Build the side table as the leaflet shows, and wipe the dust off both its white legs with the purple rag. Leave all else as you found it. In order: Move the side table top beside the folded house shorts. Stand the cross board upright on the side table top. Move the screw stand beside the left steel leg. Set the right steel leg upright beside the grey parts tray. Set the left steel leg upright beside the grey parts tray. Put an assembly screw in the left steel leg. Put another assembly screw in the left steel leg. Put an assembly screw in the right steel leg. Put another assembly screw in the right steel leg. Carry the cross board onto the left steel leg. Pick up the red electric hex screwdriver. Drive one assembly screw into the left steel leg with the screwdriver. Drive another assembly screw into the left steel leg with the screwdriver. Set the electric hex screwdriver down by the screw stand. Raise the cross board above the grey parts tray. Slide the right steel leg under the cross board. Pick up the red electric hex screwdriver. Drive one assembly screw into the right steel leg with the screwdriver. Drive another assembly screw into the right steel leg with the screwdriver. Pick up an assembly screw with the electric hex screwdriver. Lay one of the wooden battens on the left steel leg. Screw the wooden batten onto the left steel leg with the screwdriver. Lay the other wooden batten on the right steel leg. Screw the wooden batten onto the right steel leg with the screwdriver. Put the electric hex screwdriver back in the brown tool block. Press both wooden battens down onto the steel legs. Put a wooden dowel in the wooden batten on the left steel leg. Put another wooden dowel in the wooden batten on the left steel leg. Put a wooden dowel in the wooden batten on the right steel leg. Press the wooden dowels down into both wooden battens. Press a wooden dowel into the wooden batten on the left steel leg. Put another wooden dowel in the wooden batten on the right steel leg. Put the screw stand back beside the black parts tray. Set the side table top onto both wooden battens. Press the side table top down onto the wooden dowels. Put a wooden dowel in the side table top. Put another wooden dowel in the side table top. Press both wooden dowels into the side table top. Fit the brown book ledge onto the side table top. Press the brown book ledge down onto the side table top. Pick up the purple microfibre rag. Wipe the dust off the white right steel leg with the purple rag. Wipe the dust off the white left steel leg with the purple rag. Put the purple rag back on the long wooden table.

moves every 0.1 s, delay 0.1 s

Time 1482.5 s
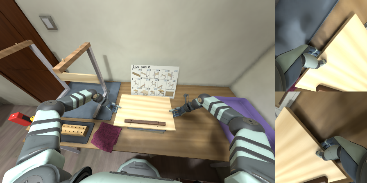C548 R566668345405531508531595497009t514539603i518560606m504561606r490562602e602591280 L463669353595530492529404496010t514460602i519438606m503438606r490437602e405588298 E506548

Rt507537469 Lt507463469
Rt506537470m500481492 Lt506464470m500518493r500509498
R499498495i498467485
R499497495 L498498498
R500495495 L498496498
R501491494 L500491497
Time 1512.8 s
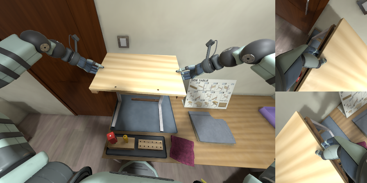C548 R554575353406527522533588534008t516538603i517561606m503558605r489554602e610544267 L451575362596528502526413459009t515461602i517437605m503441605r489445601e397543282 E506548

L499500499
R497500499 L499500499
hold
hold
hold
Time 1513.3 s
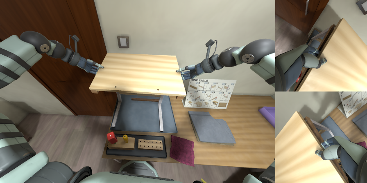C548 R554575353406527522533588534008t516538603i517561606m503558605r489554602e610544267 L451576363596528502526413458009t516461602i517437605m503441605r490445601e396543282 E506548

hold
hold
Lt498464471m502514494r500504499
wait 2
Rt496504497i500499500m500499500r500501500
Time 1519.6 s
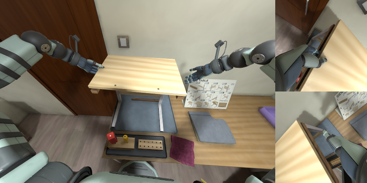C548 R564576352406527522534588535023t551585563i521617585m504626589r485618586e612545264 L452576362596528502526413458008t517460602i516437605m505442605r490447601e397543282 E506548

Rt485470511i494433518m501418489r505427499 Li500534485r500503499
Rt475463502i497445507m502434465r505429467
Rt477469495m503468463r503458455
Rr501488470
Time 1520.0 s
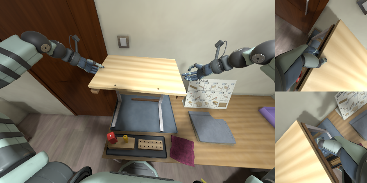C548 R564576352406527522534588534000t531552573i513550607m505540576r491538576e612545264 L452576362596528502526413458008t518460602i517437605m505442605r490447601e397543282 E506548

Rt491490498i500495499r501499490
Rt497497499m500500495r501500497
R499499498501499500500t497498498i501496499
R499498498502498499500
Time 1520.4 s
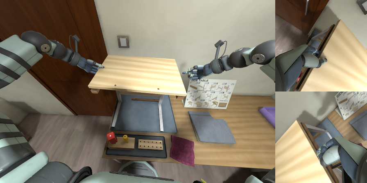C548 R564576352406527522533588535000t519538569i514543605m505536564r492534557e613545264 L452576362596528502526413458008t518460602i517437605m505442605r490447601e397543282 E506548

R500495498505496496500t499499499
R499490499510492492500
R498487499514489489500
R498485499515487488500
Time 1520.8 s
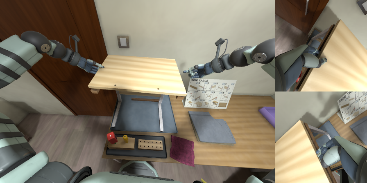C548 R564573352407533517537580547000t518537567i515541605m505537562r492534556e611542263 L451576362596528502526413458008t518460602i517437605m505442605r490447601e397543282 E506548

R499485498515487487500
R499485499516487487500
R498485499516486487500
R498485498516486487500
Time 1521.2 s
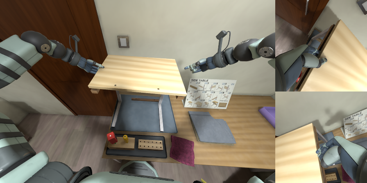C548 R564568352411546509538562569000t518537567i515541605m505537562r492534556e610539262 L452576362596528502526413458008t518460602i517437605m505442605r490447601e397543282 E506548

R497487498516487487500
R496491498516487487500e500500499
R495496498516487488500e502502499
R495500497516486488500e503502498
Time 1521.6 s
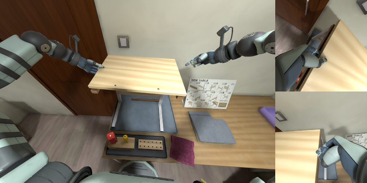C548 R563564352421561504532535588000t518537567i515541605m505537562r492534556e610537260 L452576363596528502526413458008t518460602i517437605m505442605r490447601e397543282 E506548

R494501497516486487500
R494501497516487487500
R493501497516487488500
R493502497516487488500
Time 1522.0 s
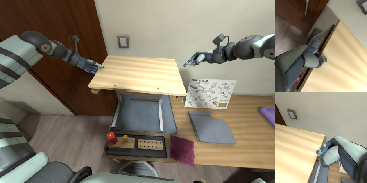C548 R560565352434575506514504599000t518537567i515541605m505537562r492534556e612538257 L452576363596528502526413458008t518460602i517437605m505442605r490447601e397543282 E506548

R494502497516487487500
R494502496516486487500
R494502496516486487500
R493501496516487487500
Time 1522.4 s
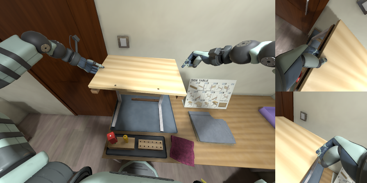C548 R558567352448585513491480598000t518537567i515541605m505537562r492534556e613539256 L452576363596528502526413458008t518460602i517437605m505442605r490447601e397543282 E506548

R493502496515488488500
R494504497514488489500
R496507497511491492500
R498511497506495496500
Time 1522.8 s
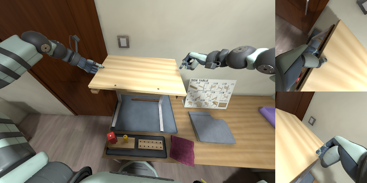C548 R556568351460589524469463587000t518537567i515541605m505537562r492534556e615541255 L452576363596528502526413458008t518460602i517437605m505442605r490447601e397543282 E506548

R499513498502498498500
R499513498
R500511498
R500507498
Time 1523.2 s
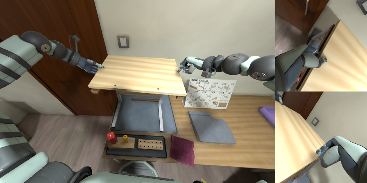C548 R556574351462589526465461585000t518537567i515541605m505537562r492534556e616542255 L452576363596528502526413458008t518460602i517437605m505442605r490447601e397543282 E506548

R499505498
R499504498
R500503498
R500503498
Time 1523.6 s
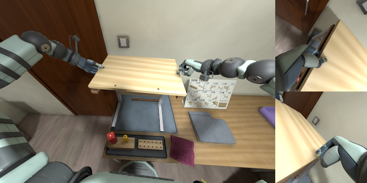C548 R556576351462589526465460585000t518537567i515540605m505537562r492534556e616543255 L452576363596528502526413458008t518460602i517437605m505442605r490447601e397543282 E506548

R500503498
hold
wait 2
Ri499499499
hold
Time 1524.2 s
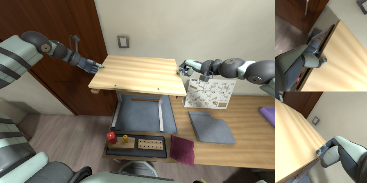C548 R556576351462589526465460585000t518537567i515541605m505537562r492534556e616544255 L452576363596528502526413458008t518460602i517437605m505442605r490447601e397543282 E506548

Ri500498499
Ri499501501
Ri499502501
Ri499501500
Ri500498499
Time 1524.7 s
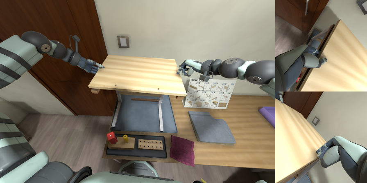C548 R556576351462589526465460585000t518537567i514542605m505537562r492534556e616544255 L452576363596528502526413458008t518460602i517437605m505442605r490447601e397543282 E506548

Ri500497499 Lt495496498i500501500m500501500r500499500
Ri500496499 Lt498529502m500501500r500499500
Lt498531502i500501500m500501500r500501500
Ri500496499 Lt499531500
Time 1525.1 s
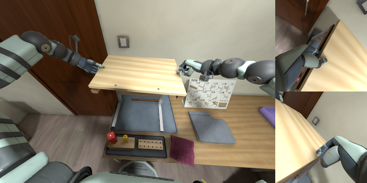C548 R556576352462589526465460585000t518537567i514541605m505537562r492534556e617544255 L452576363596528502526413458014t516465603i516435606m505441606r490446601e397543282 E506548

L499500498500500499500t499516499
Lt499504500i500504500m500501499
Lt500497501
Ri500496499 Lt500495501
